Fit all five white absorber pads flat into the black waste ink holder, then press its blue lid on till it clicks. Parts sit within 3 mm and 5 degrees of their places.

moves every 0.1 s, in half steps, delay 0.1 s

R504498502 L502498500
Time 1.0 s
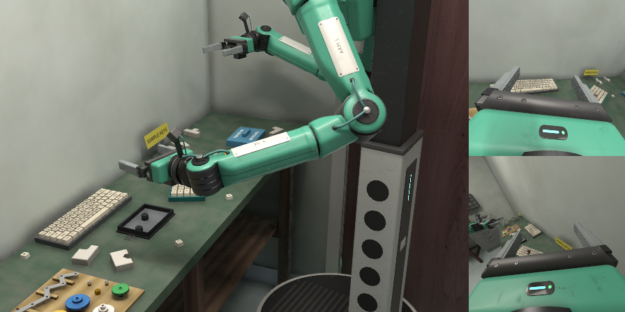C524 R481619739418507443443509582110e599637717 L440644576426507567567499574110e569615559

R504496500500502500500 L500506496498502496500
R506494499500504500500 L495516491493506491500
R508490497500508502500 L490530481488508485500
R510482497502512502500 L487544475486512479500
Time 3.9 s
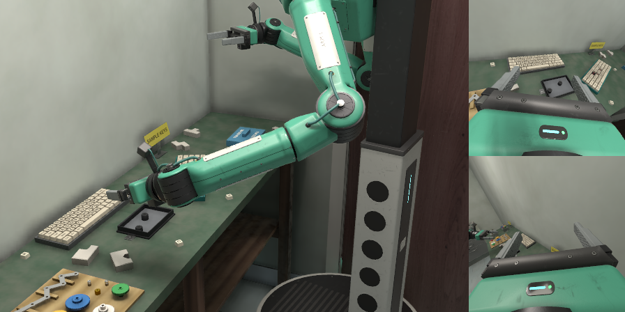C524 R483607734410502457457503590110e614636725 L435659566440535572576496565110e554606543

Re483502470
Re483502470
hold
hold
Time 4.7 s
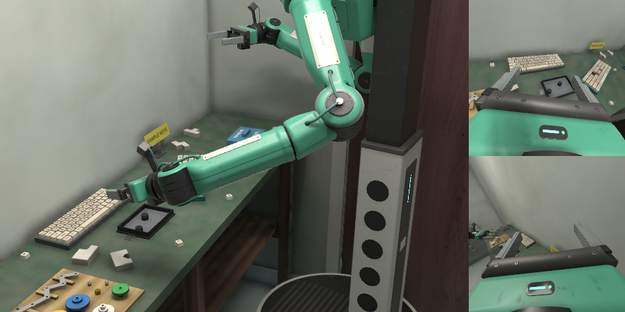C524 R483607735410502457457503590110e611637720 L435659567440535572576496565110e554606543

hold
R502498498
hold
L502498500500500500460
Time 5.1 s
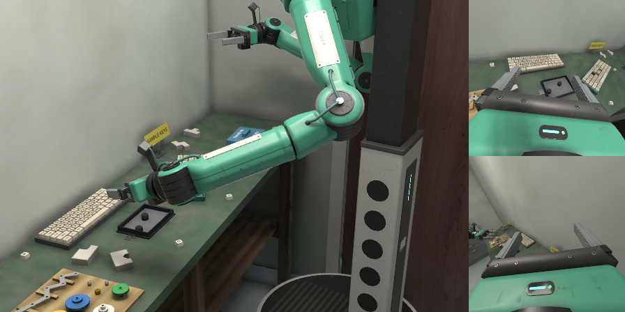C524 R483607735410502457457503590110e611637720 L435659567440535572576496565110e554606543

L500506496496502496460
L495516491491506493460
L490530483487510489460
L485542475480512486474
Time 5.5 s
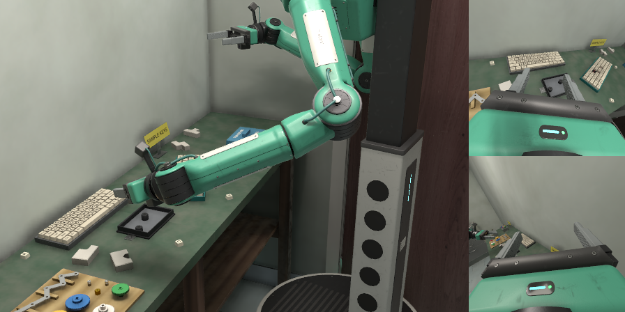C524 R483607735410502457457503590110e611637720 L434660566443539572577496563062e551605541

L485546470476512485500
L485546470476514483500
L485546470476514485500
L485546470474514487500
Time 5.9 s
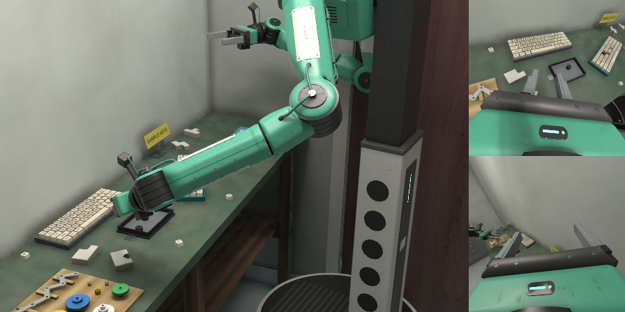C524 R483607735410502457457503590110e611637720 L430671560456556570583496556036e538600535

L487546469472516487500
L487546469472516487500
L489546473473514491500
L492546479473514493500
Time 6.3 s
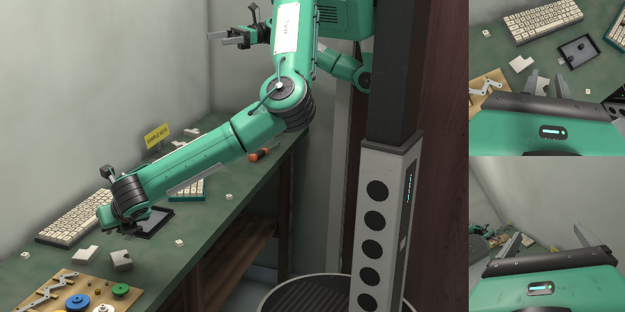C524 R483607735410502457457503590110e611637720 L426682553470573561588498547036e523596533

L496536486481510494500
L501522492490504497500
L504510498496502498500
hold
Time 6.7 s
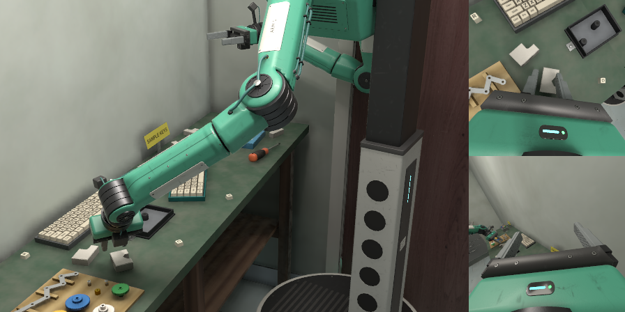C524 R483607735410502457457503590110e611637720 L425690549477582552592500540036e516596534

L502498502
hold
hold
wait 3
L506496501
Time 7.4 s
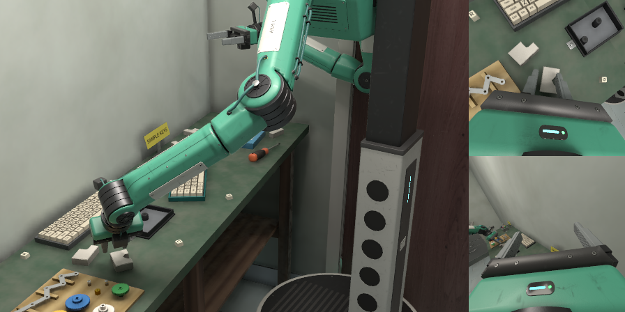C524 R483607735410502457457503590110e611637720 L425691550478583552592500540036e515596535

L506494501
hold
hold
hold
L502502500
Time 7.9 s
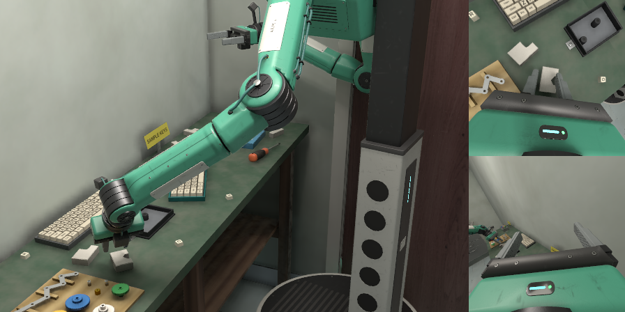C524 R483607735410502457457503590110e611637720 L425690550478583552592500540036e516595534

L504510500
L504518500498500500500
L504522500
L504520500
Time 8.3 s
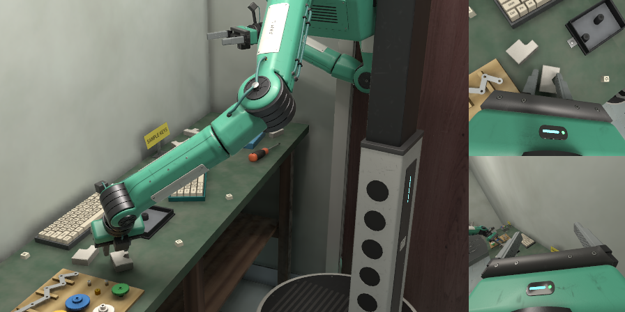C524 R483607735410502457457503590110e611637720 L425694549478583551592500540036e515597536

L502516500
L502512500
L502508500
hold
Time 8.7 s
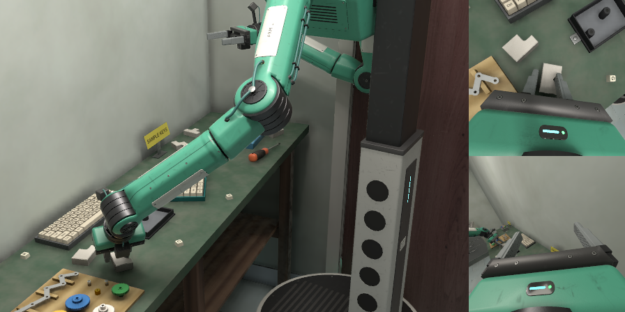C524 R483607735410502457457503590110e611637720 L425698549478583551592500540036e513599538

hold
hold
L502498500500498500482
hold
hold
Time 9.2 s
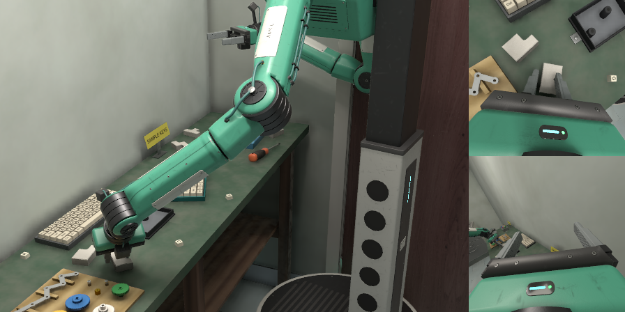C524 R483607735410502457457503590110e611637720 L425698549478583551592500540024e513600538

hold
L504490502
L504478502
L502462502
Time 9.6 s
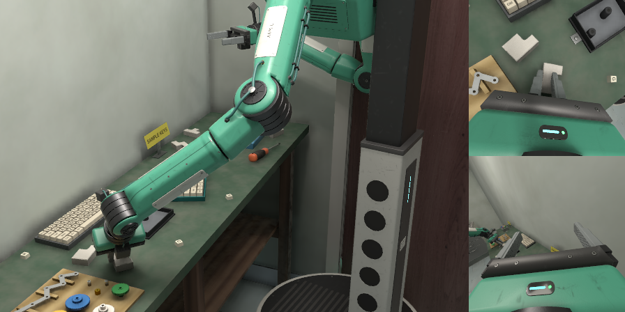C524 R483607735410502457457503590110e611637720 L425697549478583551591500540018e514599538

L502446500
L502452500
L502478502
hold
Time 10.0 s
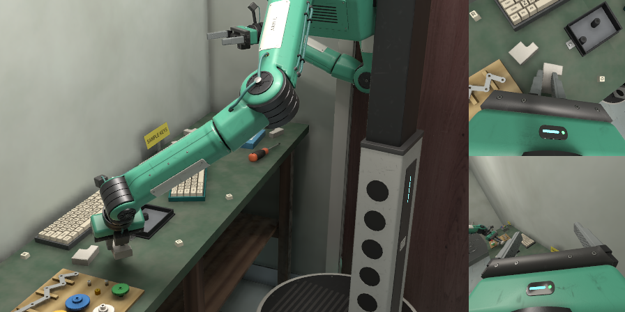C524 R483607735410502457457503590110e611637720 L426689549478583551591500540018e517593533

hold
hold
hold
hold
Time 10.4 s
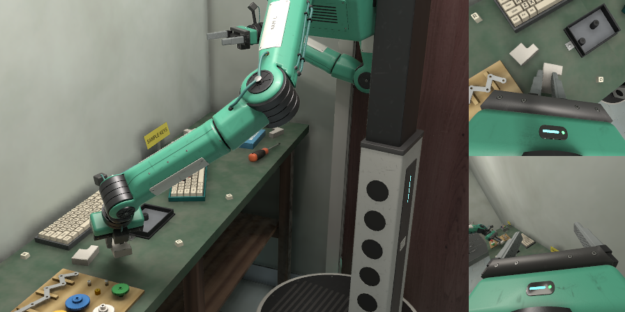C524 R483607735410502457457503590110e611637720 L425688549478583551591500540018e516593532

Le491486493
L502496502e478468484
Le472458481
Le468458483
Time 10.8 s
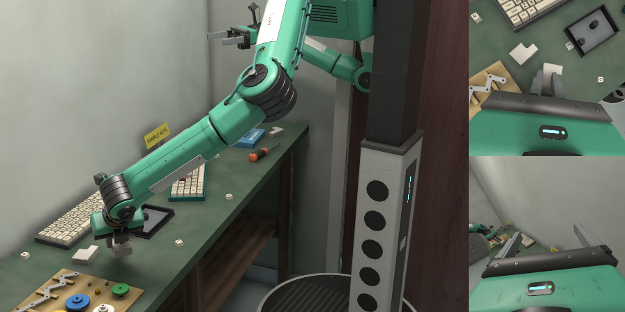C524 R483607735410502457457503590110e611637720 L425688549477583551591500540018e514590531

L504498500e468460485
L504490502500494500500e480462484
L505478506500484500500e506468483
L506472515500474500500e524470481
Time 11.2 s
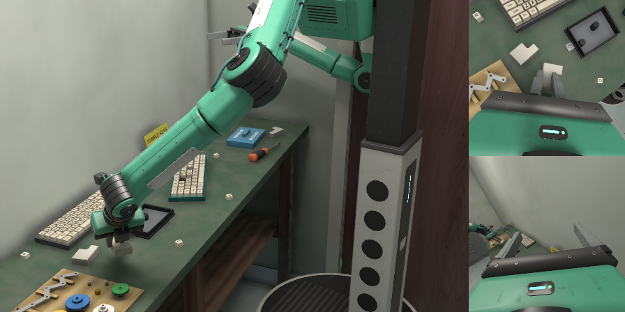C524 R483607735410502457457503590110e611637720 L425687549476583550590500544018e509580527

L509474523500466500500e522466479
L511478529500464502500e510456479
L510482533500462502500e492450483
L510488535500462500500e473448489
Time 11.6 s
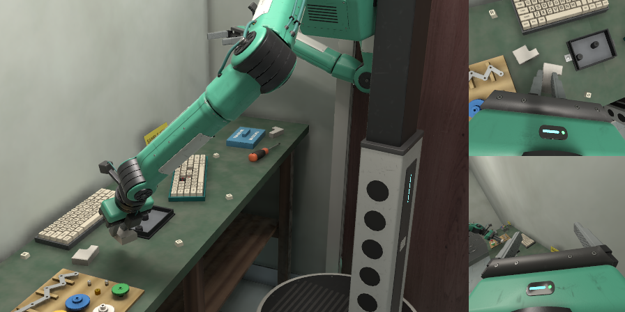C524 R483607735410502457457503590110e611637720 L427682555463583542576500565018e512572522

L510490535500462500500
L514492537500462500500
L514494537500462500500
L514496535500462500500
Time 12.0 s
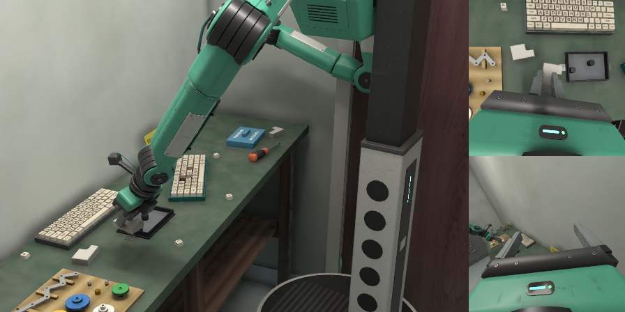C524 R483607735410502457457503590110e611637720 L429681563453583530554500584018e501558521

L514494533500462500500
L513494529500462500500
L515496528500462500500
L518498532500462500500
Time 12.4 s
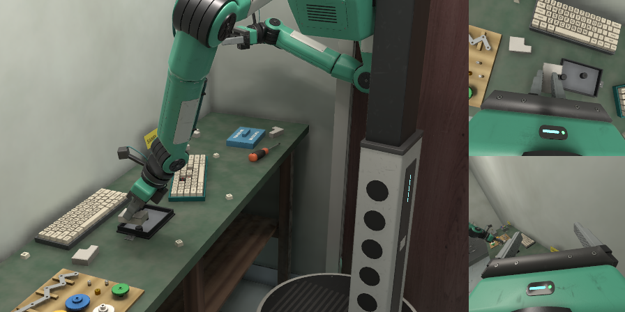C524 R483607735410502457457503590110e611637720 L431680570446583515527500596018e486551527

L518498534500464500500
L516498534500464500500
L516498534500462500500
L516498534500462500500
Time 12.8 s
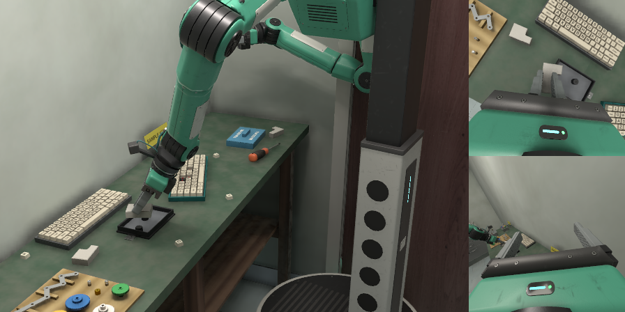C524 R483607735410502457457503590110e611637720 L435680577444583500499500600018e488558527

L518498532500462500500
L518498534500462500500
L516496534500462500500
L516496534500462500500e530572519
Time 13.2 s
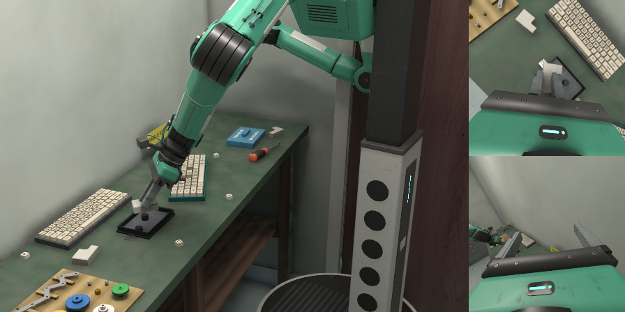C524 R483607735410502457457503590110e611637720 L438680584447584484470499595018e493570529

L518498532500462500500e531574523
L520500534500464500500e523572530
L518498534498464502500
L518498534498462502500
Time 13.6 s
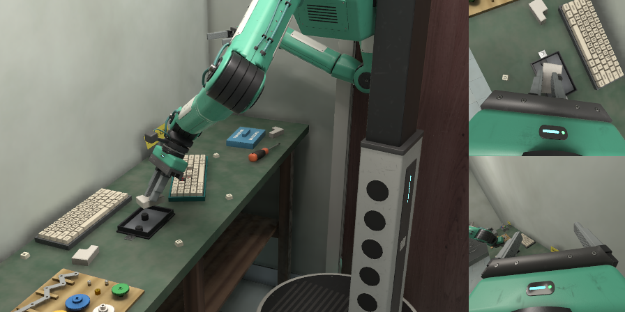C524 R483607735410502457457503590110e611637720 L442680592454584470444499583018e499586534

L520500534500462500500
L520502534500462500500
L520502534500462500500
L520506534500462500500
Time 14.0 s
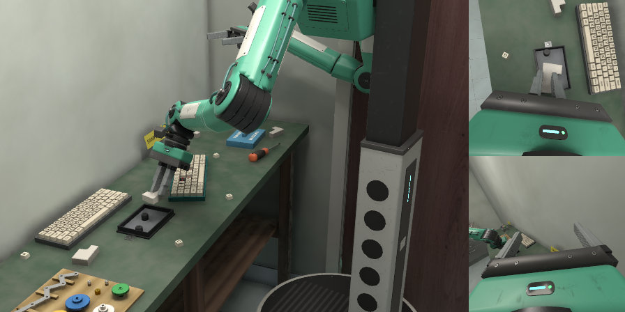C524 R483607735410502457457503590110e611637720 L445681599465584458422500563018e503601543

L520508534500464502500
L517512526500470502500
L510514515500480500500
L505512506500490500500
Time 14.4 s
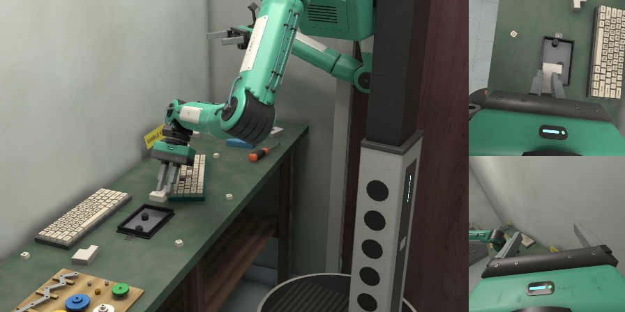C524 R483607735410502457457503590110e611637720 L449684606476584451409499542018e506612553

hold
hold
hold
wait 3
L502498498
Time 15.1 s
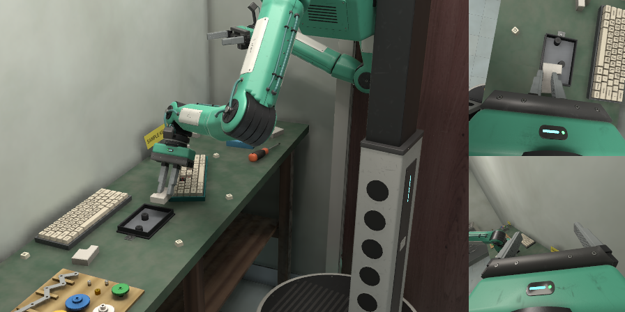C524 R483607735410502457457503590110e611637719 L449685606478584450408499539018e506614556

hold
hold
hold
L500500498
L499504492498502500500
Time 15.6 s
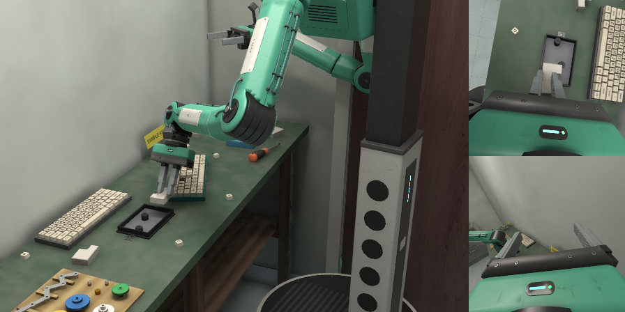C524 R483607735410502457457503590110e611637719 L449685606478584450408499539018e506613555

L496508484
L494510481498504500500
L494512481498504500500
L496516482
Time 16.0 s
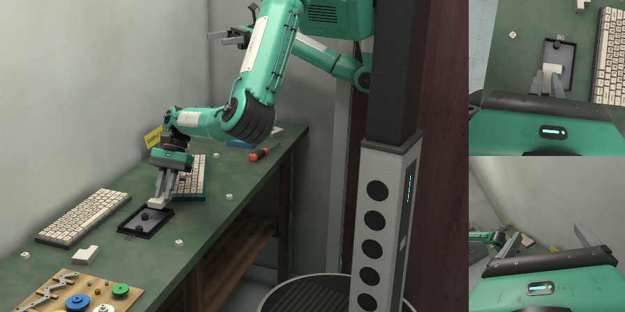C524 R483607735410502457457503590110e611637720 L447687602477583449409500542018e506612554

L499516488498502500500
L502514496
L502514500
L502512502
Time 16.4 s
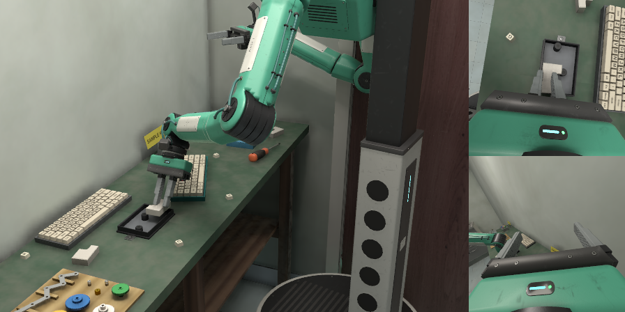C524 R483607735410502457457503590110e611637719 L447691600476582449409500543018e506612554

L502508502
L502506502500502500500
L502508500
L502510500
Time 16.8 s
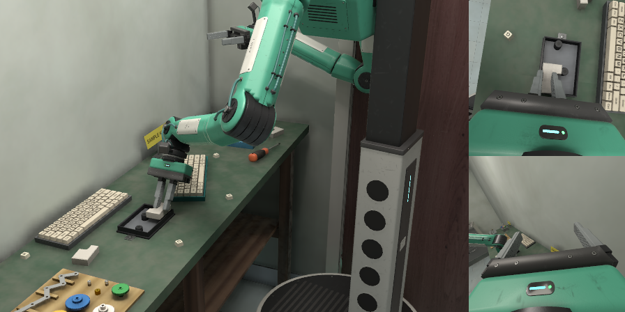C524 R483607735410502457457503590110e611637720 L446694600476582449410501543018e506613555

L504510502
L504508502
hold
L502498502
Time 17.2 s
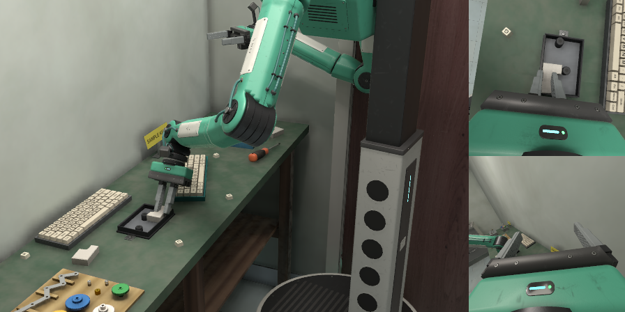C524 R483607735410502457457503590110e611637720 L447696600476582449410501543018e506614556

L502498502
hold
L502498500500500502511
hold
hold
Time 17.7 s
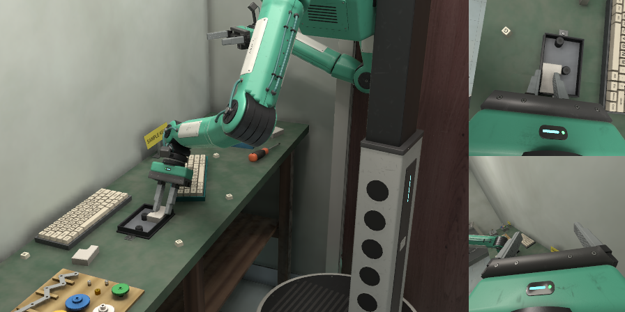C524 R483607735410502457457503590110e611637719 L447696600475582449410500543029e507614556

hold
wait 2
L502484500
L502470500
L497454494500498500500
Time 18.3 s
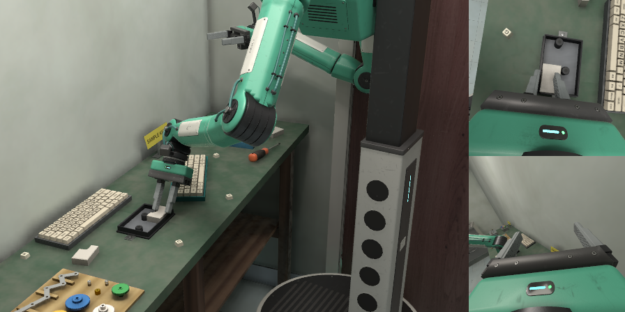C524 R483607735410502457457503590110e611637719 L447694600475582449410500543029e506614555

L490444487500496500500
L472444465500494500500
L452454445500492500528
L438470430500490500500e481470478
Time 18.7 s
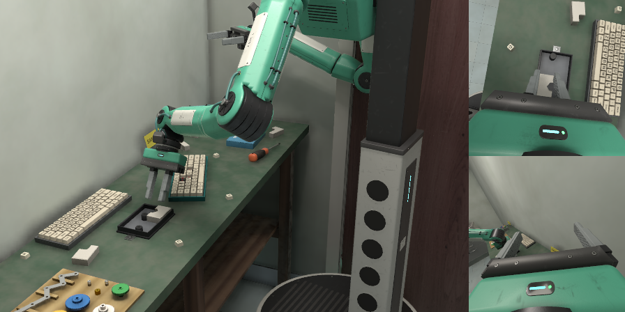C524 R483607735410502457457503590110e611637719 L442683595477582448408500540029e504608550

L433484427498490500500
L435492425498492500500
L433494425500492502500
L435496425500490502500
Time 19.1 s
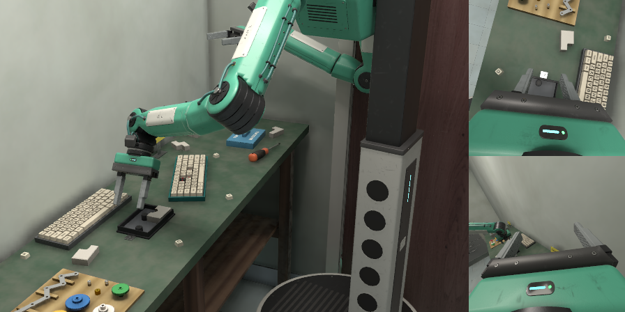C524 R483607735410502457457503590110e611637719 L427680578481582446406500534057e499602546

L435500427500490500500
L435504427498492500500
L438510430498492502500
L452522445500492502500
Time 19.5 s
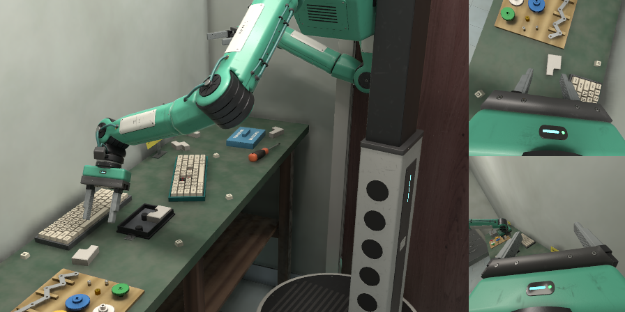C524 R483607735410502457457503590110e611637720 L412681562485582445404500527057e494599546

L465530460500494500500
L483530478
L495522494
L502510502500500502500
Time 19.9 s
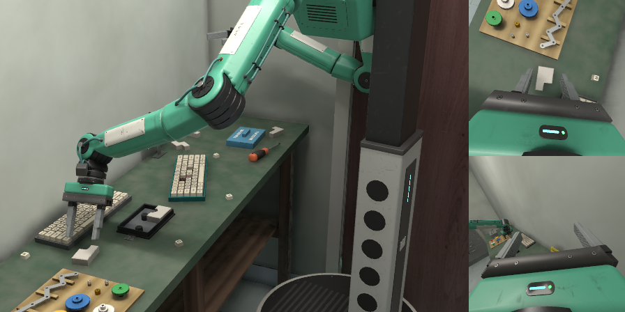C524 R483607735410502457457503590110e611637720 L405688554487582444403500523057e489601551

L504502502
hold
hold
hold
L502502502
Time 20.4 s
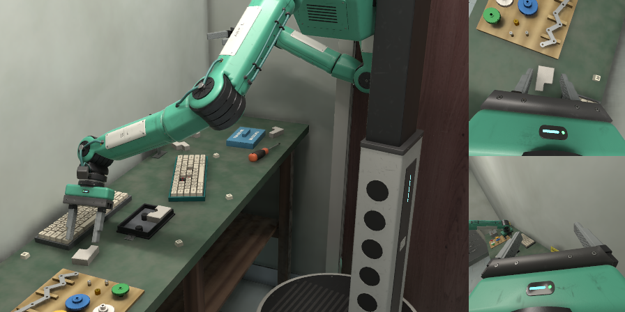C524 R483607735410502457457503590110e612637720 L405689554487582445403500523057e489602552

L504510502498500500500
L504520502
L502526500
L502524500
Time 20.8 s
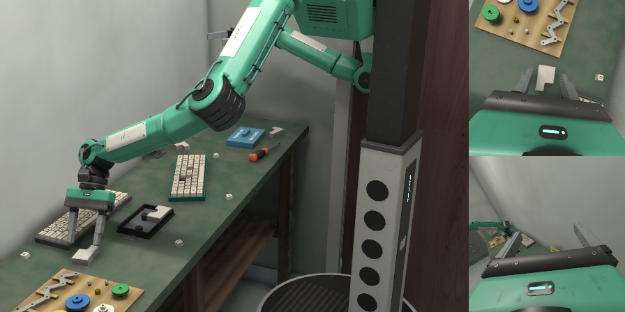C524 R483607735410502457457503590110e611637720 L405692554487582444403500523057e489603554

L504520502
L504514500
L502508500
L502504500
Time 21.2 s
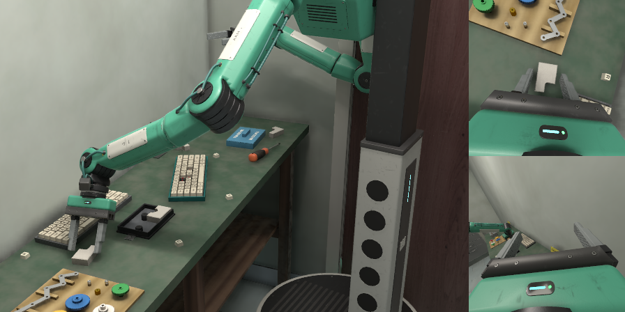C524 R483607735410502457457503590110e611637720 L405697554487582444403500523057e489606557

hold
hold
hold
L502496502500498502482
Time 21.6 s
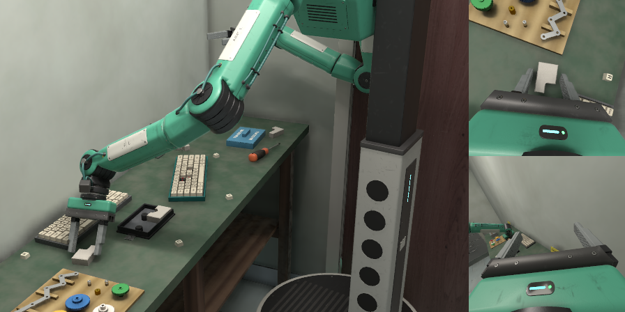C524 R483607735410502457457503590110e611637719 L405698554487582444403500523057e489606558

hold
L504498500500500500500
hold
L502490500
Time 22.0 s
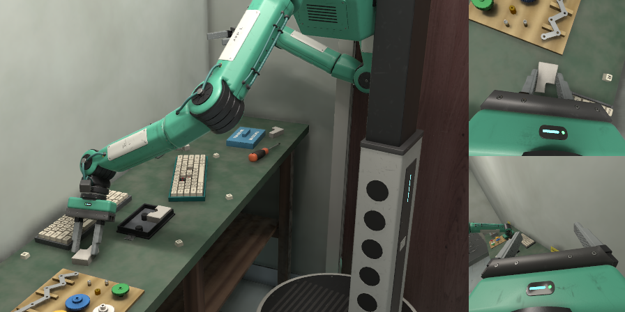C524 R483607735410502457457503590110e611637719 L405698554487582444403499522039e489606558

L502476502
L502462500
L502448500
L502452500
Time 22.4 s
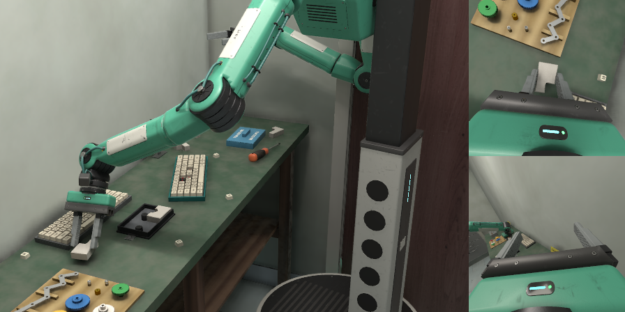C524 R483607735410502457457503590110e611637719 L405692554487582444403499522039e489604555

hold
L502494502
L502498502
hold
